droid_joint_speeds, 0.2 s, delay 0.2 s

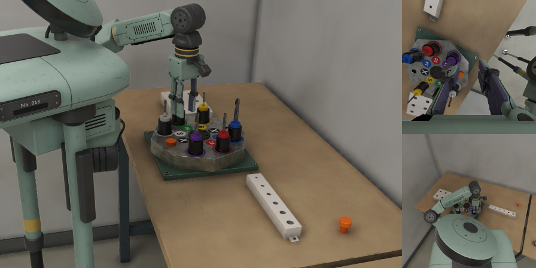R joints -64 113 45 122 45 110 14, 495 -36 231, 0 0 -100, -100 1 0, 41. Torso joints 608. Base. Camera -370 -981 787, 63 64 -44, 73 -68 5

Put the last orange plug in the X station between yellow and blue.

[0.54, 0.27, 0.49, -0.14, 0.15, -0.39, -0.29, 0.58, 0.000, 0.000, 0.000, 0.00]
